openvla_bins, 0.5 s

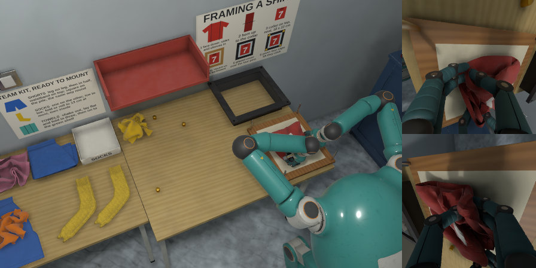R 511 43 1754, -18 23 96, 39 91 -15, 1, tips 0 -9 143, 12 9 145, -12 10 145. L 408 111 1698, -16 28 95, -37 -91 20, 0, tips 0 6 142, 12 -7 145, -12 -8 145. Base. Camera 1491, 1 -59 -81

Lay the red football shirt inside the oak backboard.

128 129 130 123 131 128 0 128 128 128 128 128 128 128 127 128 126 127 132 127 128 128 0 128 128 128 128 128 128 128 128 128 128 128 128
